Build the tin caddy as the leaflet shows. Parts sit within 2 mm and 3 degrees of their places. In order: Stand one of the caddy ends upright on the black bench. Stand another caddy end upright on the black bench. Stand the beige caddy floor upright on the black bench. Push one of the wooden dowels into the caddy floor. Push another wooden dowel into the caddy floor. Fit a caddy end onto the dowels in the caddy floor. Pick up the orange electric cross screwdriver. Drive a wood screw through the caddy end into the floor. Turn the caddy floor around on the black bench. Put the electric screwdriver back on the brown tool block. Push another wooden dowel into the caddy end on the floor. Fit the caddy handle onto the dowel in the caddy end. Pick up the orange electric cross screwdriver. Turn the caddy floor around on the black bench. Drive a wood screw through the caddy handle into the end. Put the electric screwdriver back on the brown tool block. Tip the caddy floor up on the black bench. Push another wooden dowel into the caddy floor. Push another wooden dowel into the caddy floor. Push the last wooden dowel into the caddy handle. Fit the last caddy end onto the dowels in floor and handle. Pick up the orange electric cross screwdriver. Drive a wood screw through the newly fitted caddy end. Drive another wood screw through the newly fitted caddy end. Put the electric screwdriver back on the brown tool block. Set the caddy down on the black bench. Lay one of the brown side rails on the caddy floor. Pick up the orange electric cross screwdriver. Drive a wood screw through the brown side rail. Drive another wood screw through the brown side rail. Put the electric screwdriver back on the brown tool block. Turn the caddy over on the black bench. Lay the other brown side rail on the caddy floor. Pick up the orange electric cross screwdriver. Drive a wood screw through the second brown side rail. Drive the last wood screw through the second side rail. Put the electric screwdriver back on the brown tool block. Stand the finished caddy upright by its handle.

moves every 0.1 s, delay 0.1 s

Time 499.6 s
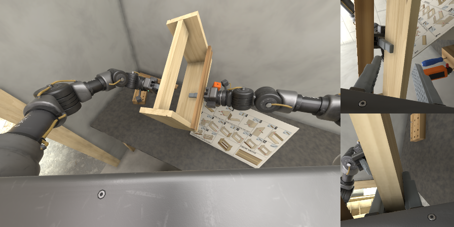C558 R522617345412528538539589525018e636579290 L503616352594502467513590541050e403588318

R489504482510494519500
R492504488506496513500
R495501494502498507500
hold
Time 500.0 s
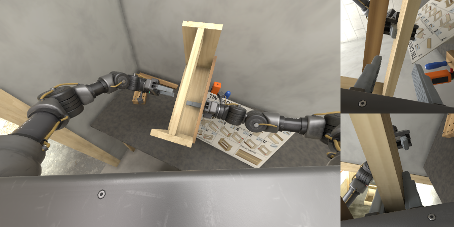C558 R518620338406501533515590540018e633590287 L503616352594500467514591540050e403588318

R498497498499500501500
R499497498
hold
hold
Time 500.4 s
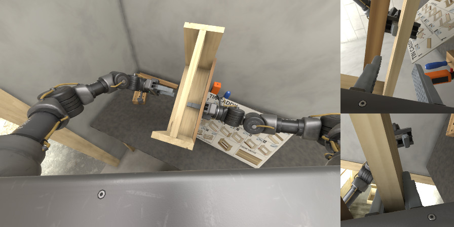C558 R518620338406501533515590540018e633590287 L503616352594500467514590540050e403588318

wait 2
L499500498
hold
L499500498
hold
